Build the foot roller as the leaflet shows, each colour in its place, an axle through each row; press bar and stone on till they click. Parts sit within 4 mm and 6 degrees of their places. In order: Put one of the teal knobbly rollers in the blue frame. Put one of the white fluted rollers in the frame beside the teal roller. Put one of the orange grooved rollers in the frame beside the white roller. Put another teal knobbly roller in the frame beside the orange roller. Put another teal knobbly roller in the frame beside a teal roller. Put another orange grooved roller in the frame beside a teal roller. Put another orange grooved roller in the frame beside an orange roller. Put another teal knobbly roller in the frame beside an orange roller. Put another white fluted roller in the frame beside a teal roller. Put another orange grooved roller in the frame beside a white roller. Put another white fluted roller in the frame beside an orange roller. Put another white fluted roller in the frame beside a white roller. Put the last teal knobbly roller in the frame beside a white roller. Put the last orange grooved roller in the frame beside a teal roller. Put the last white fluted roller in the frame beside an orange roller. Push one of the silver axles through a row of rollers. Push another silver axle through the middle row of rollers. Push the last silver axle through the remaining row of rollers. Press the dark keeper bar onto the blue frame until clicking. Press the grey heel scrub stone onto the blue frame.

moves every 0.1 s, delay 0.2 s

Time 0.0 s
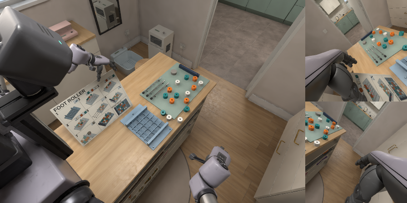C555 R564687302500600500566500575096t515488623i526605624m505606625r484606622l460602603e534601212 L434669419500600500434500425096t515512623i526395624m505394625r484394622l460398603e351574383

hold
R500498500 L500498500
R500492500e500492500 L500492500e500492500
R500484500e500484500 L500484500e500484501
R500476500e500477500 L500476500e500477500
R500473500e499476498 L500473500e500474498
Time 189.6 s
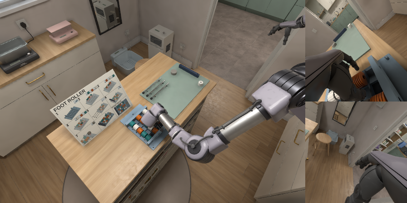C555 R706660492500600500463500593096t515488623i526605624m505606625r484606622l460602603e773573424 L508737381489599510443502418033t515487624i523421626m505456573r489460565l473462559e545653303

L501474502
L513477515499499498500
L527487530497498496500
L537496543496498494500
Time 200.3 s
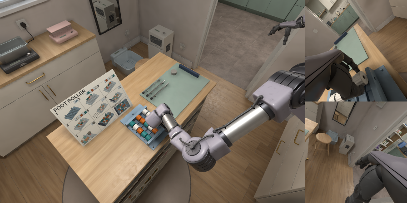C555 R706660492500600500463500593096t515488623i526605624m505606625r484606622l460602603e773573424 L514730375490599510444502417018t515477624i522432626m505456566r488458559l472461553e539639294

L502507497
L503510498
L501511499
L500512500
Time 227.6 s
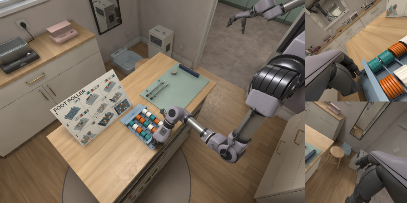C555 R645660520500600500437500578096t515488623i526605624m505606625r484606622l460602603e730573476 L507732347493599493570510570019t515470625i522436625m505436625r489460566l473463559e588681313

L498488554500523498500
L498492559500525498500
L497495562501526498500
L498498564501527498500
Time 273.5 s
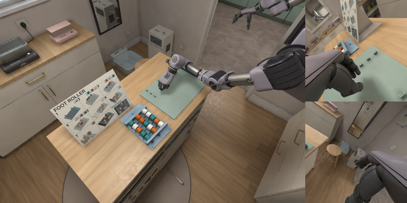C555 R663660538500600500437500578096t515488623i526605624m505606625r484606622l460602603e748573493 L524729451500600500574500567019t514470624i522436626m505436625r489460566l473463559e595665406

L501500500 B507429500
B507429500
B507428500
B506431500
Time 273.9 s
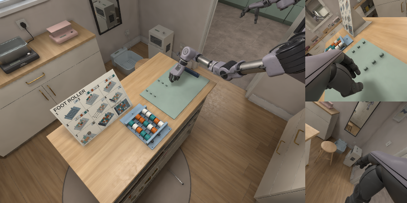C555 R684660558500600500437500578096t515488623i526605624m505606625r484606622l460602603e769573514 L545729471500600500574500567019t514470624i522436626m505436625r489460566l473463559e616666427

B506433500
B506438500
B506444500
B505452500
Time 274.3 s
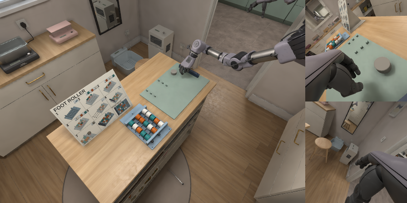C555 R705660578500600500437500578096t515488623i526605624m505606625r484606622l460602603e789573533 L566729491500600500574500567019t514470624i522436626m505436625r489460566l473463559e636666446

B504460500
B503470500
B502479500
B501490500
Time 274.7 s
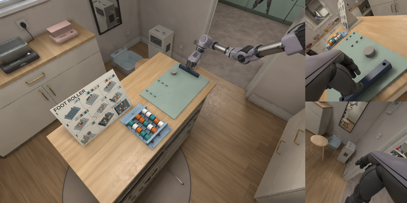C555 R717660590500600500437500578096t515488623i526605624m505606625r484606622l460602603e801573545 L578729503500600500574500567019t514470624i522436626m505436625r489460566l473463559e648666459

hold
hold
L499500496500501500500 B500500500
L499500494
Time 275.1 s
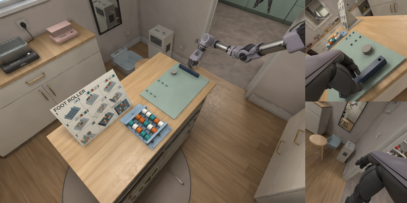C555 R718660592500600500437500578096t515488623i526605624m505606625r484606622l460602603e803573547 L579729505500600500574500567019t514470624i522436626m505436625r489460566l473463559e650666460

L499500494
hold
hold
hold
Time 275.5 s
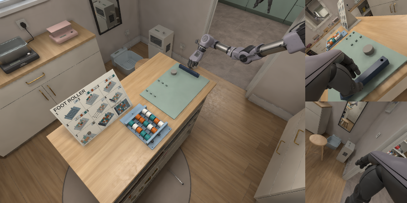C555 R718660592500600500437500578096t515488623i526605624m505606625r484606622l460602603e803573547 L579729503500600500574500567019t514470624i522436626m505436625r489460566l473463559e650667459

B501496501
B504488505
B507480508
B507481508
hold
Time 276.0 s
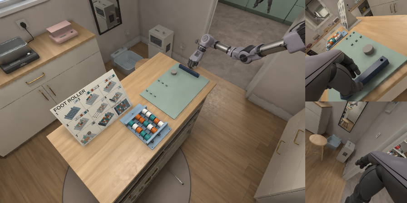C555 R719660594500600500437500577096t515488623i526605624m505606625r484606622l460602603e804573552 L580729504500600500574500567019t514470624i522436626m505436625r489460566l473463559e653667462

hold
hold
hold
hold
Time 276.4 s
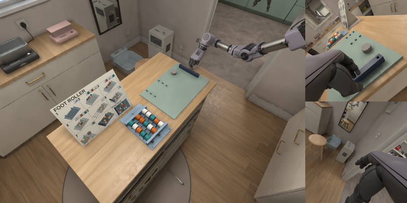C555 R719660598500600500436500577096t515488623i526605624m505606625r484606622l460602603e805573555 L582729506500600500573500568019t514470624i522436626m505436625r489460566l473463559e654667463

hold
L503500500498505496500
L506501500496510491500
L509501500495515487500
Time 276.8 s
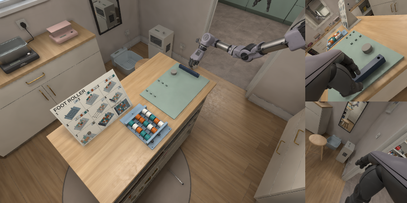C555 R719660598500600500436500577096t515488623i526605624m505606625r484606622l460602603e805573555 L582729506500600500573500568019t514470624i522436626m505436625r489460566l473463559e654667463

L510501500494518486500
L511501500494520485500
L512501500494522483500
L512500500495523482500
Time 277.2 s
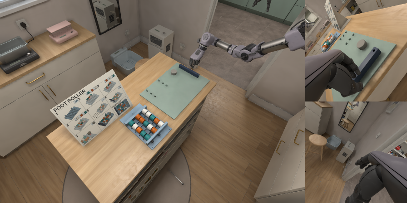C555 R719660598500600500436500577096t515488623i526605624m505606625r484606622l460602603e805573555 L586730506517598490586490550019t514470624i522436626m505436625r489460566l473463559e654667463

L512500499495524483500
L512501499496525483500
L511501499497525484500
L510500500498526484500
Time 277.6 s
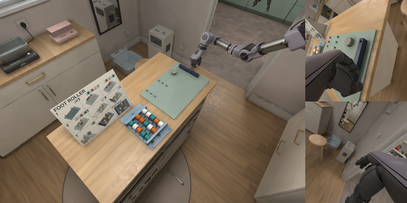C555 R719660598500600500436500577096t515488623i526605624m505606625r484606622l460602603e805573555 L592729505535590474593470521019t514470624i522436626m505436625r489460566l473463559e653667463

L510501499498526484500
L509501499499526485500
L509501499499526486500
L508501500500526486500
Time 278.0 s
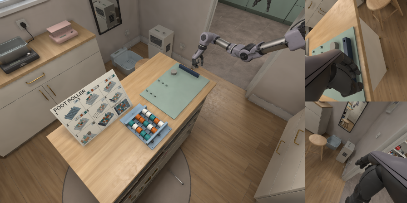C555 R719660598500600500436500577096t515488623i526605624m505606625r484606622l460602603e805573555 L597730504541580456585449488019t514470624i522436626m505436625r489460566l473463559e652667463

L508501500501527486500
L507500500502527487500
L507500500503527488500
L505500501504527488500
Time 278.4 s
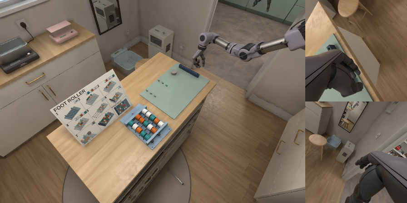C555 R719660598500600500436500577096t515488623i526605624m505606625r484606622l460602603e805573555 L600730503537572441563435459019t514470624i522436626m505436625r489460566l473463559e651666463

L504500501504527488500
L504500502504528489500
L504500502505528490500
L503500503506528490500
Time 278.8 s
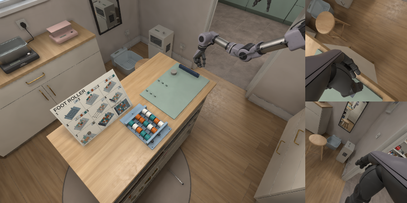C555 R719660598500600500436500577096t515488623i526605624m505606625r484606622l460602603e805573555 L602729503524570433531429437019t514470624i522436626m505436625r489460566l473463559e650666463

L502499503507527490500
L502499504508528491500
L502499505508528492500
L502499506508527492500
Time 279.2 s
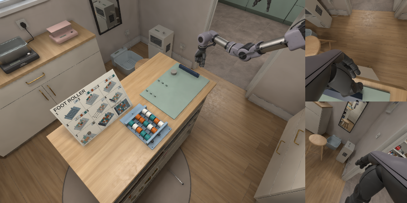C555 R719660598500600500436500577096t515488623i526605624m505606625r484606622l460602603e805573555 L602729505507574433493434425019t514470624i522436626m505436625r489460566l473463559e649666463

L501498507509527493500
L501499507510527493500
L502500507511528493500
L501499508511527494500
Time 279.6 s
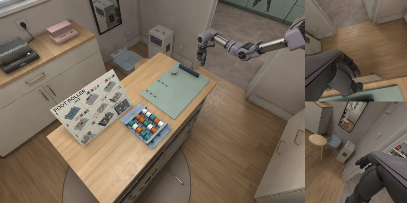C555 R719660598500600500436500577096t515488623i526605624m505606625r484606622l460602603e805573555 L602729508490582444456446428019t514470624i522436626m505436625r489460566l473463559e649665463

L502499509511527495500
L502499510511525496500
L502499510512524496500
L501500509511521497500
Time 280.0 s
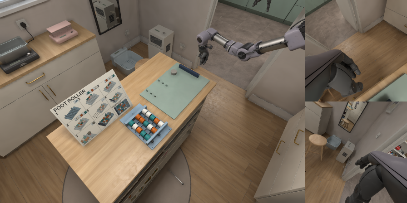C555 R719660598500600500436500577096t515488623i526605624m505606625r484606622l460602603e805573555 L603729512479591464427461444019t514470624i522436626m505436625r489460566l473463559e648665463

L502500508509518497500
L502500507508515498500
L501499506507513498500
L501500503504508499500
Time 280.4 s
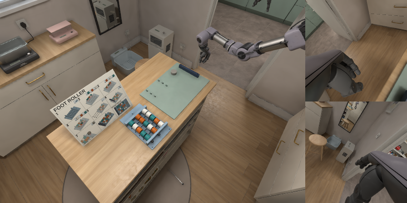C555 R719660598500600500436500577096t515488623i526605624m505606625r484606622l460602603e805573555 L603729517476596485412471463019t514470624i522436626m505436625r489460566l473463559e647665463

hold
hold
hold
hold
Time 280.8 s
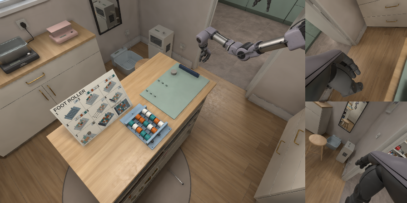C555 R719660598500600500436500577096t515488623i526605624m505606625r484606622l460602603e805573555 L603729518475597492408474470019t514470624i522436626m505436625r489460566l473463559e647665463

B500505494
B500512484
B500522471
B500531460
B500540449
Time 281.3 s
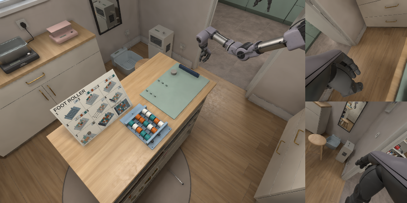C555 R721660596500600500438500578096t515488623i526605624m505606625r484606622l460602603e806573548 L603729520475597493407474472019t514470624i522436626m505436625r489460566l473463559e645665464

B501547440
B501552432
B502556427
B503561420
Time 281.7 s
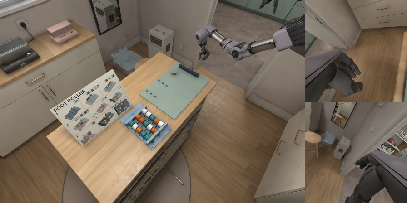C555 R731660584500600500451500587096t515488623i526605624m505606625r484606622l460602603e808573522 L603729526474597496404474487019t514470624i522436626m505436625r489460566l473463559e635665465

B503562418
B503563418
B502562419
B502560421
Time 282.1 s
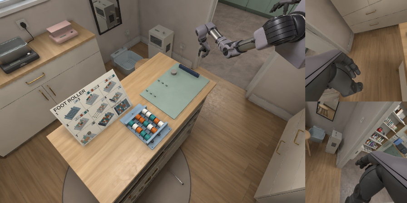C555 R743660564500600500472500596096t515488623i526605624m505606625r484606622l460602603e803573486 L605729537474597502404474509019t514470624i522436626m505436625r489460566l473463559e622665470

B502556426
B502552433
B502546440
B501538450
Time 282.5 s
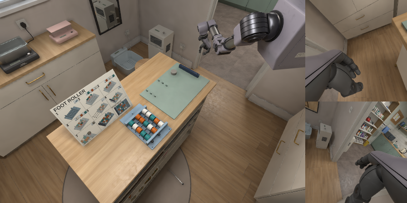C555 R749660542500600500494500600096t515488623i526605624m505606625r484606622l460602603e791573454 L609729547475597508408474530019t514470624i522436626m505436625r489460566l473463559e611665478

B500531459
B500522471
B500513483
hold
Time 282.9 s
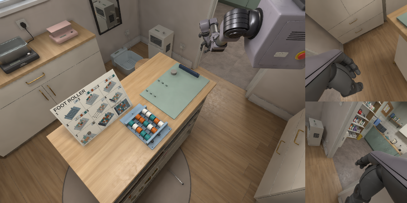C555 R751660529500600500507500600096t515488623i526605624m505606625r484606622l460602603e781573437 L612729552476597511413474542019t514470624i522436626m505436625r489460566l473463559e605665483

hold
hold
hold
hold
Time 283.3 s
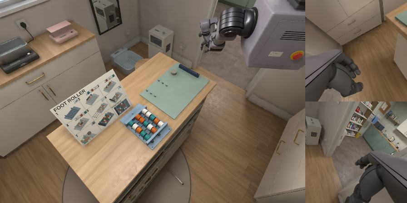C555 R751660527500600500509500600096t515488623i526605624m505606625r484606622l460602603e781573436 L613729553477597512414474544019t514470624i522436626m505436625r489460566l473463559e605665484

L495500507500493500500
L490500513500487500500
L491499512500490500500
hold
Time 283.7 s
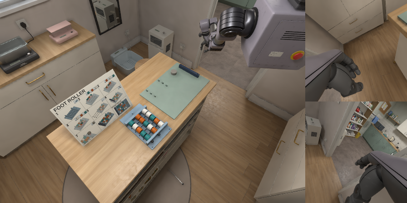C555 R751660527500600500509500600096t515488623i526605624m505606625r484606622l460602603e781573436 L611729556476597510410474536019t514470624i522436626m505436625r489460566l473463559e603664485

hold
hold
L487500500500497498500
L474500501499495496500
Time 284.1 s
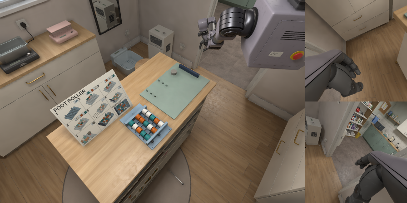C555 R751660527500600500509500600096t515488623i526605624m505606625r484606622l460602603e781573436 L610729557476597509409474533019t514470624i522436626m505436625r489460566l473463559e602663486

L464500501498493494500
L465500502499493494500
L467500501499493494500
L472500501499495495500
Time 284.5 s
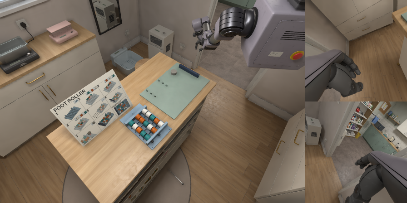C555 R751660527500600500509500600096t515488623i526605624m505606625r484606622l460602603e781573436 L598729557482598505405481526019t514470624i522436626m505436625r489460566l473463559e592664486

L483500501499497497500
L494500500
hold
hold
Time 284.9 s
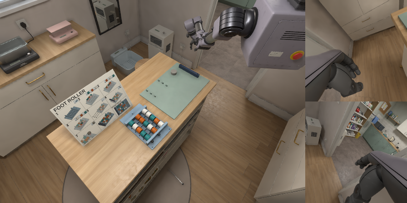C555 R751660527500600500509500600096t515488623i526605624m505606625r484606622l460602603e781573436 L591729557486599503403486521019t514470624i522436626m505436625r489460566l473463559e585664487

B501499499
B509496489
B522490472
B533484457
B536482453
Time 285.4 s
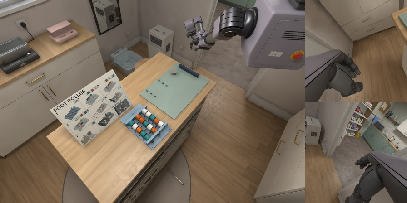C555 R754660526500600500511500599096t515488623i526605624m505606625r484606622l460602603e783573435 L594730560486599503404486523019t514470624i522436626m505436625r489460566l473463559e589664492

B529486463
B516493480
hold
hold
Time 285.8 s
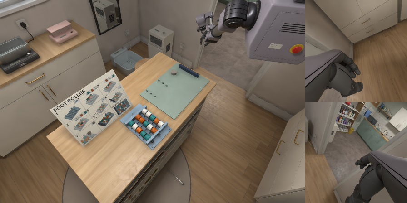C555 R775659526500600500523500597096t515488623i526605624m505606625r484606622l460602603e792573431 L621729578487599505407486534019t514470624i522436626m505436625r489460566l473463559e606664509

hold
hold
hold
L510500500499495497500
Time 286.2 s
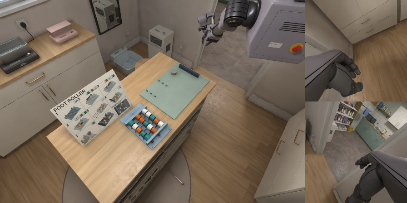C555 R774660525500600500523500597096t515488623i526605624m505606625r484606622l460602603e791573431 L620729577487599505407486534019t514470624i522436626m505436625r489460566l473463559e605664508

L520500500499490495500
L527500499498486493500
L528500499498486493500
L525500499499487493500
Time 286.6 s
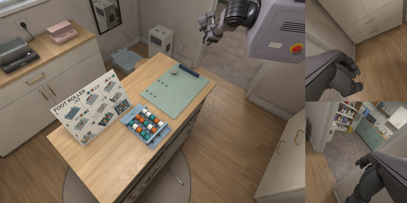C555 R774660525500600500523500597096t515488623i526605624m505606625r484606622l460602603e791573431 L625729577491600503404490525019t514470624i522436626m505436625r489460566l473463559e606665506

L521500499499489494500
L513500499499493496500
hold
hold
